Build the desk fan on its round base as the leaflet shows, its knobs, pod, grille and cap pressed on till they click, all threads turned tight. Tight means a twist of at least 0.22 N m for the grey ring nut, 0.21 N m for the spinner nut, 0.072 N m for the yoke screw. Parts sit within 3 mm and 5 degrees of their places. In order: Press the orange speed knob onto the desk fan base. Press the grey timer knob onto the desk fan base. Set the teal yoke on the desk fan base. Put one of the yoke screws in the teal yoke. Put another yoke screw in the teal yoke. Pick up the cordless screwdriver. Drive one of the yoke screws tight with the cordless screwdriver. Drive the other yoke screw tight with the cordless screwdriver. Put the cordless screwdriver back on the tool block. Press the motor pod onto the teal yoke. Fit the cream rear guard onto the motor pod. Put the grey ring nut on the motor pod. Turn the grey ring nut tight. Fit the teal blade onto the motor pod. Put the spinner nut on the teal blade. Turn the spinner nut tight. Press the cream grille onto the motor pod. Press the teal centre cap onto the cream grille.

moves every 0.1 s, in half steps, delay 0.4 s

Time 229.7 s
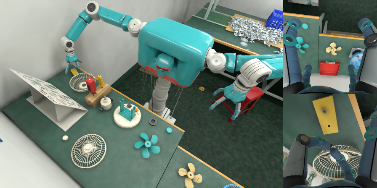C551 R387697473500599489589495455005t500491611i590500614m500510610r410500613e433605521 L611629349500600500595500531124t500569623i569500624m500431624r431500624e679582375

R579426445510568487500m500499500
R581432440508568488500t500502501i506500495m500498501r494500495
R584440436508568488500t500504501m500497501e492488475
R586446431511568489500t500504501m500496501
R586454427513566490500t500504500m500495500
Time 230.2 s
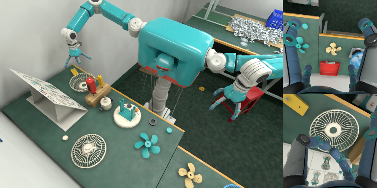C551 R407674460507600495545492411004t500491610i590500614m500509610r410500613e436597524 L611629349500600500595500531124t500569623i569500624m500431624r431500624e679582375

R587464422514566492500t500502499i500500499m500497499r500500501
R562476441511550495500t500502498i499500501m500497498r502500502
R528490475t500503498i498500502r503500503
R506498498499506498500i496500503m500497498r504500504
Ri497500502
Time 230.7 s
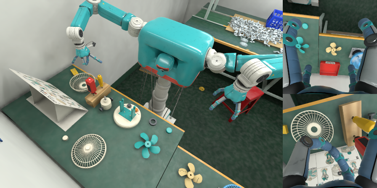C551 R431661441513599499485501401000t500495612i596500609m500506612r404500609e431596513 L611629349500600500595500531124t500569623i569500624m500431624r431500624e679582375

Rr501500501
Ri498500501
hold
Rt500502498
R491504508503506501500t500500498i500500501m500499498
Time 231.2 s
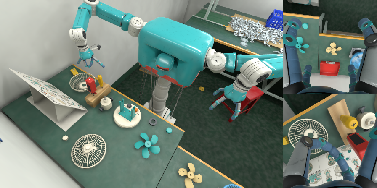C551 R434660438514599500475504403000t500496612i592500612m500505612r408500613e430596510 L611629349500600500595500531124t500569623i569500624m500431624r431500624e679582375

R473516522505518502500t500495499i502500499m500504499r498500498
R454532539506530504500t500490500i505500496m500509500r497500497
R436544553509542505500t500489501i504500496m500511501r497500497
R425552560509550507500i505500495m500508501
R422558561509554507500t500497500i504500496m500504500
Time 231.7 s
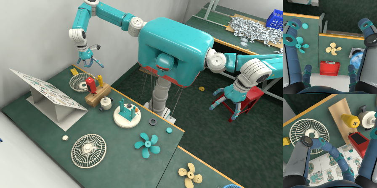C551 R431662440514599501469505405000t500494611i592500612m500506611r407500612e431596511 L611629349500600500595500531124t500569623i569500624m500431624r431500624e679582375

R422562561509554507500
R422564563510554509500i502500498
R424562562510554509500
R422560563510554509500i504500496
R421554566508554509500
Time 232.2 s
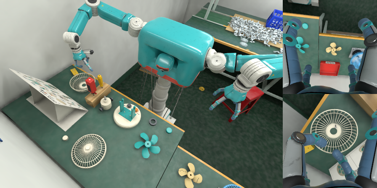C551 R412677455510599504430510429019t500484611i592500612m500516611r408500612e432599517 L611629349500600500595500531124t500569623i569500624m500431624r431500624e679582375

R420548568509554511500e491518484
R420548567509552511500
R424550561507550512500
R443556550507546510500
R465556530506538508500
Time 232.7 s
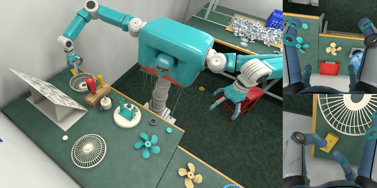C551 R390693473506599510404508475019t500484611i592500612m500516611r408500612e430605515 L611629349500600500595500531124t500569623i569500624m500431624r431500624e679582375

R484544513503524507500
hold
R501502502
hold
hold
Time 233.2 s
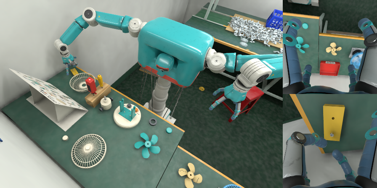C551 R376708484502599514401500512019t500484611i592500612m500516611r408500612e427615508 L611629349500600500595500531124t500569623i569500624m500431624r431500624e679582375

R503514497
R507532495499500498500
R505536496
R502526499
R503512501
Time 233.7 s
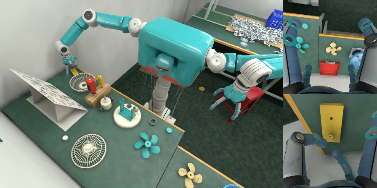C551 R376710484501599514401500513019t500484611i592500612m500516611r408500612e427616508 L611629349500600500595500531124t500569623i569500624m500431624r431500624e679582375

R501502502
hold
hold
R502500499
R502502499
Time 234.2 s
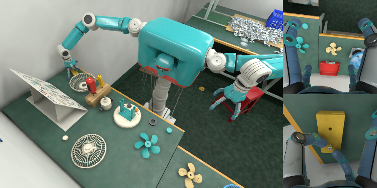C551 R377716483502599514401500513019t500484611i592500612m500516611r408500612e427620506 L611629349500600500595500531124t500569623i569500624m500431624r431500624e679582375

R501504502501500502500
R499504503
hold
hold
R500500500
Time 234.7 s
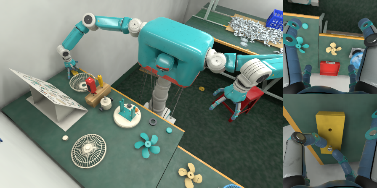C551 R377717483502599514401500513019t500484611i592500612m500516611r408500612e427621506 L611629349500600500595500531124t500569623i569500624m500431624r431500624e679582375

hold
hold
Rt500503500m500496500r496500496
Rt500504500m500495500
R501500502t500504500m500500501
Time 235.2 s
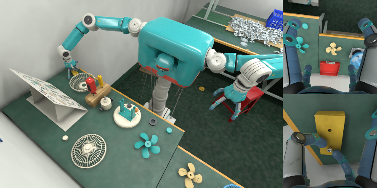C551 R377717483501599514401500513018t500484611i592500612m500516611r408500612e427621506 L612629349500600500595500531124t500569623i569500624m500431624r431500624e679582375

Rt500504500m500501500
Rt500504500
Rt500504500
Rt500504500
Rt500504501
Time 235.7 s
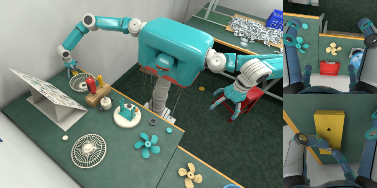C551 R377717483501599514401499513012t500489611i592500612m500514611r408500612e427621506 L611629349500600500595500531124t500569623i569500624m500431624r431500624e679582375

Rt500504501
Rt500499500m500499500
Rt500499499i502500498m500498499r498500498
Rm500496499r499500499
Rt500501500i501500499
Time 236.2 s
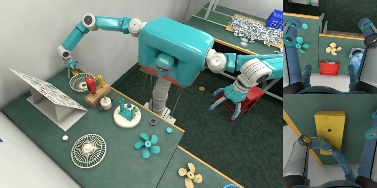C551 R377717483501599514401500513007t500495611i592500612m500516611r408500612e427621506 L612629349500600500595500531124t500569623i569500624m500431624r431500624e679582375

Rm500498500
hold
R502500499i502500498r498500498
Rm500498499
Rr498500498
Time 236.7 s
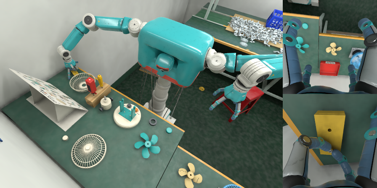C551 R377717483501599514401500513007t500494610i591500613m500514611r409500613e427621506 L611629349500600500595500531124t500569623i569500624m500431624r431500624e679582375

R502494499
R500488500
R498484501
R501482502m500499500
R501482502
R500484500m500499500
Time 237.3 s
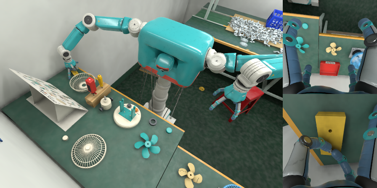C551 R377717483502599514401500513005t500495610i589500615m500513610r411500615e427621506 L611629349500600500595500531124t500569623i569500624m500431624r431500624e679582375

R500490500t500502501i507500494m500496501r493500494
hold
Rm500496501r493500494
Rm500495500
Rt500494500m500499500r497500497
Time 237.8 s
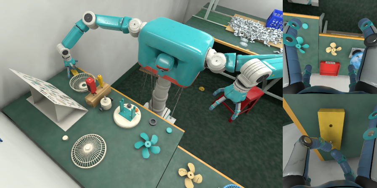C551 R377713483501599514401500513003t500495611i590500614m500512610r411500614e427618507 L611629349500600500595500531124t500569623i569500624m500431624r431500624e679582375

R500494500m500501500r497500497
R500490500i503500497r497500497
R501486502t500496500m500504500
R501486502t500496500
R500486500t500496500m500504500
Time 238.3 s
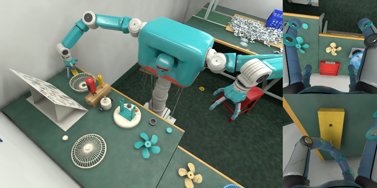C551 R377713483502599514401500513002t500493611i593500611m500508611r407500612e427618507 L611629349500600500595500531124t500569623i569500624m500431624r431500624e679582375

R502488499t500497500m500504500
R501488502t500496500m500505500
R501488502
hold
hold
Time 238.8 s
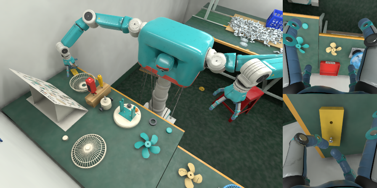C551 R377710483502599514401500513012t500487611i593500611m500513611r407500612e427616508 L611629349500600500595500531124t500569623i569500624m500431624r431500624e679582375

hold
R500502500494488500500
R501508502489478500500
R502510504487474499500
R499510503487472499500
R499512503487472499500
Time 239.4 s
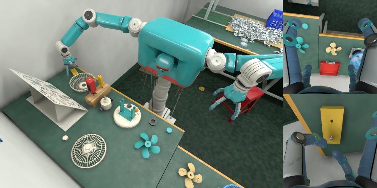C551 R377709483501599514401500512019t500484611i593500611m500516611r407500612e428615510 L611629349500600500595500531124t500569623i569500624m500431624r431500624e679582375

R500510500488474498500
R500504500494484500500
hold
hold
R501498502500514500500
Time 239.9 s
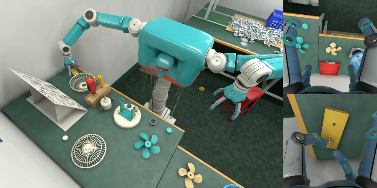C551 R377712483500600502401500487019t500484611i593500611m500516611r407500611e428617513 L611629349500600500595500531124t500569623i569500624m500431624r431500624e679582375

R501500502499530498500e498496494
R500498500500536500500
R501498497500534500500
R503498501500534500500
R501498502500536500500
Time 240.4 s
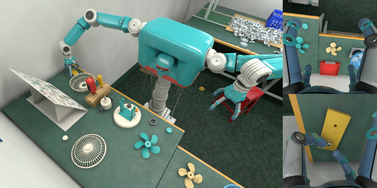C551 R377713483500600500401500489019t500484611i593500611m500516611r407500611e428617513 L611629349500600500595500531124t500569623i569500624m500431624r431500624e679582375

R501496502498536501500
R500498500500534500500
R501498502500534500500
R500498500500534500500
R501498502500534500500
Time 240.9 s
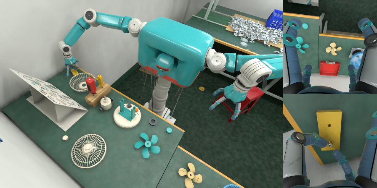C551 R377713483500600500403500523019t500484611i593500611m500516611r407500611e428616512 L611629349500600500595500531124t500569623i569500624m500431624r431500624e679582375

R500498500500534500500
R500496500500536500500
R500496500500536500500
R501498502500534500500
R501498502500534500500e498494494 Le500500500
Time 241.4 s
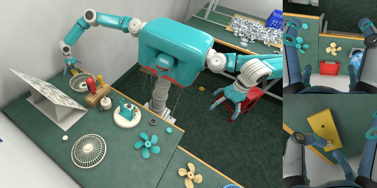C551 R377713483500600500415500552019t500484611i593500611m500516611r407500611e428616512 L611629349500600500595500531124t500569623i569500624m500431624r431500624e679582375

R500498500500534500500
R499498498498532501500
R501498502500520500500
hold
hold
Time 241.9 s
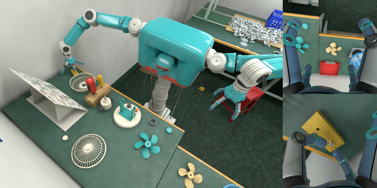C551 R377713483500600500437500578019t500484611i593500611m500516611r407500611e428616511 L611629349500600500595500531124t500569623i569500624m500431624r431500624e679582375

hold
R498500501507500491500
R496504502513500479500
R497512499510500483500
R500518500505500491500
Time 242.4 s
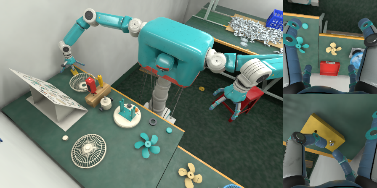C551 R377713483501600500447500585019t500484611i593500611m500516611r407500611e428616511 L611629349500600500595500531124t500569623i569500624m500431624r431500624e679582375

R501512502
hold
hold
hold
R501500502
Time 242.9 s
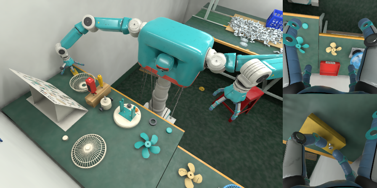C551 R377716484512599507447500585019t500484611i593500611m500516611r407500611e427623503 L611629349500600500595500531124t500569623i569500624m500431624r431500624e679582375

R501502502502500499500
R500502500
R500502500
R500500500
hold
hold
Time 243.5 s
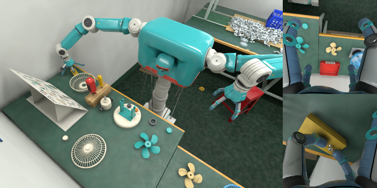C551 R377717484512599508447500585019t500484611i593500611m500516611r407500611e427624503 L611629349500600500595500531124t500569623i569500624m500431624r431500624e679582375

Rt500504500m500496500
Rt500505500m500495500
hold
Rt500504500m500495500
Rt500504500m500495500
Rt500504500m500495500
Rt500500499m500499500
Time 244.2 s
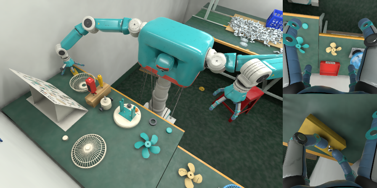C551 R377717484512599508447500585012t500488611i593500611m500513611r407500611e427624503 L611629349500600500595500531124t500569623i569500624m500431624r431500624e679582375

Rt500500499i502500498m500499498r498500498
Ri501500499r499500499
Rt500502499m500498498
Ri501500499m500498500r499500499
hold
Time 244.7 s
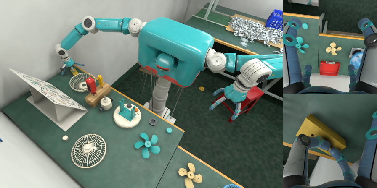C551 R377717484512599508447500585005t500491611i593500611m500509611r407500611e427624503 L611629349500600500595500531124t500569623i569500624m500431624r431500624e679582375

hold
hold
Rt500501500i501500499m500499500r499500499
Rt500500499m500500499
Rt500498500i501500499m500502500r499500499
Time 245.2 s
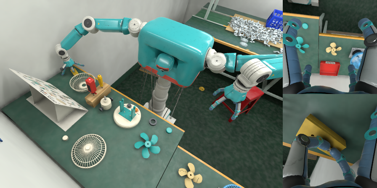C551 R377717484512599508447500585005t500491611i591500613m500509611r409500613e427624503 L611629349500600500595500531124t500569623i569500624m500431624r431500624e679582375

Rt500497500m500503500
Rt500496500m500504500
Rt500495500i504500497m500506500r496500497
Rt500495500
Rt500497501i506500495r494500495
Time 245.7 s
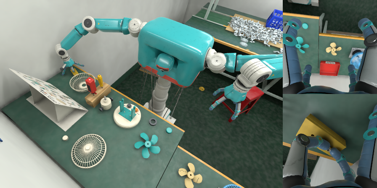C551 R377717484512599508447500585007t500490610i589500615m500510611r411500615e427624503 L611629349500600500595500531124t500569623i569500624m500431624r431500624e679582375

hold
hold
Ri503500497r497500497
Rt500499501
Ri503500497r497500497
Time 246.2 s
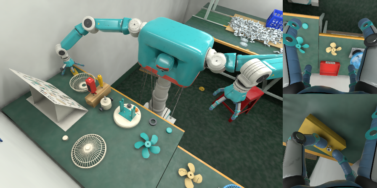C551 R377717484512599508447500585018t500484610i592500612m500516611r408500612e427624503 L611629349500600500595500531124t500569623i569500624m500431624r431500624e679582375

Ri502500498r498500498
Ri502500498r496500496
Ri502500498
Rt500498501
hold
R503496501
hold
R503498501
R502500499t500501500
hold
R500500500
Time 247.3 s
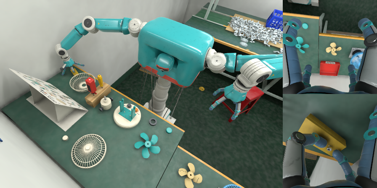C551 R377717484512599508447500585020t500483611i590500614m500516611r408500612e427624503 L611629349500600500595500531124t500569623i569500624m500431624r431500624e679582375

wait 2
Rt500505500i506500495m500496500
hold
Ri506500495m500496500
Rt500504500m500496500
Rt500504501m500496501
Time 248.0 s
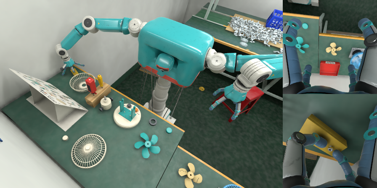C551 R377717483512599508447500585019t500484611i590500614m500516611r408500612e427624503 L611629349500600500595500531124t500569623i569500624m500431624r431500624e679582375

Rt500504501m500496501
Rt500499500m500499500
Rt500500499i499500501m500498498r497500498
Ri498500502r498500498
Rt500502499i497500502m500497498r499500499
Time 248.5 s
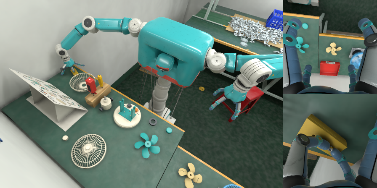C551 R377717483512599508447500585006t500491611i596500609m500511611r408500612e427624503 L611629349500600500595500531124t500569623i569500624m500431624r431500624e679582375

Ri497500502m500498499
Rr503500502
Ri497500502
hold
hold
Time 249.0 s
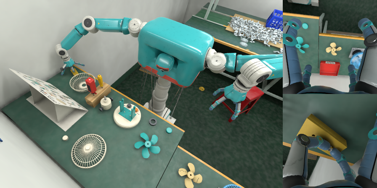C551 R377717483512599508447500585006t500491611i594500611m500510611r407500611e427624503 L611629349500600500595500531124t500569623i569500624m500431624r431500624e679582375

R501496502
R500494500
R500492500
R500492500
hold
hold
